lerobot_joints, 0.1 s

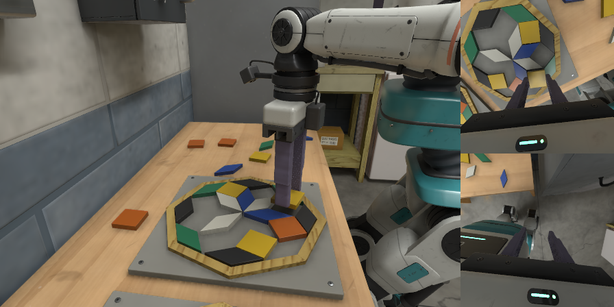R joints -22 128 83 134 -28 95 -98, 179 -180 280, 0 0 -100, 0 -100 0, 60. L joints 100 101 -97 129 -90 93 21, 286 423 49, 0 -1 -100, -13 -99 1, 46. Torso joints 298. Base. Camera 198 865 310, 38 -84 -39, -92 -40 -2
{"right_j1.pos": -21.8, "right_j2.pos": 128.0, "right_j3.pos": 82.5, "right_j4.pos": 133.7, "right_j5.pos": -27.7, "right_j6.pos": 95.4, "right_j7.pos": -98.0, "right_grip.pos": 47, "left_j1.pos": 99.5, "left_j2.pos": 100.6, "left_j3.pos": -97.3, "left_j4.pos": 128.9, "left_j5.pos": -89.6, "left_j6.pos": 92.6, "left_j7.pos": 20.9, "left_grip.pos": 36, "t1.pos": 298.0, "forward.pos": 0.0, "left.pos": 0.0, "turn_left.pos": 0.0}

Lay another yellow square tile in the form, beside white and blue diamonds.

{"right_j1.pos": -21.8, "right_j2.pos": 128.0, "right_j3.pos": 82.6, "right_j4.pos": 133.7, "right_j5.pos": -27.7, "right_j6.pos": 95.4, "right_j7.pos": -98.0, "right_grip.pos": 47, "left_j1.pos": 102.5, "left_j2.pos": 100.4, "left_j3.pos": -100.8, "left_j4.pos": 129.0, "left_j5.pos": -91.0, "left_j6.pos": 92.9, "left_j7.pos": 20.5, "left_grip.pos": 34, "t1.pos": 297.9, "forward.pos": 0.0, "left.pos": 0.1, "turn_left.pos": 0.0}
